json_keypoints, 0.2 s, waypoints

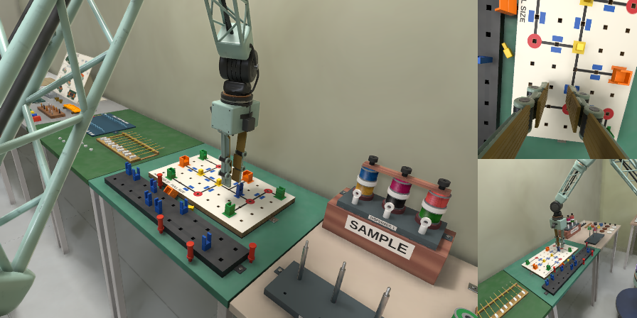R 711 291 81, 1 0 -100, 100 0 1, 34. Base. Camera 103 -249 530, 69 58 -43, 67 -74 7
{"arm": {"points": [710.4, 290.9, 201.1, 684.0, 291.0, 80.9, 738.1, 290.9, 81.2]}, "base": [0.0, 0.0, 0.000]}

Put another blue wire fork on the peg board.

{"arm": {"points": [660.5, 302.2, 202.4, 633.7, 302.4, 82.4, 687.8, 302.2, 82.5]}, "base": [0.1, 0.1, 0.000]}
